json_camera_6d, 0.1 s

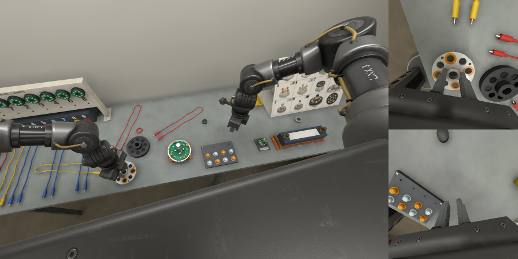R 185 -9 780, 0 50 87, 45 -77 45, 17. L -311 184 715, 0 50 86, 20 -85 49, 29. Base. Head -15 60. Camera 1544, 0 -50 -87
{"right": {"position": [0.185, -0.009, 0.780], "rotation": [-0.893, -0.391, 0.223, 0.450, -0.774, 0.445], "gripper": 0.017}, "left": {"position": [-0.311, 0.184, 0.715], "rotation": [-0.980, -0.173, 0.101, 0.201, -0.847, 0.493], "gripper": 0.029}, "base": [0.000, 0.000, 0.000], "head": [-0.263, 1.046]}

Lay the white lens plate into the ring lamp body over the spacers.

{"right": {"position": [0.185, -0.009, 0.780], "rotation": [-0.893, -0.392, 0.222, 0.450, -0.774, 0.445], "gripper": 0.017}, "left": {"position": [-0.304, 0.166, 0.689], "rotation": [-0.980, -0.173, 0.102, 0.200, -0.847, 0.492], "gripper": 0.026}, "base": [0.000, 0.000, 0.000], "head": [-0.262, 1.046]}
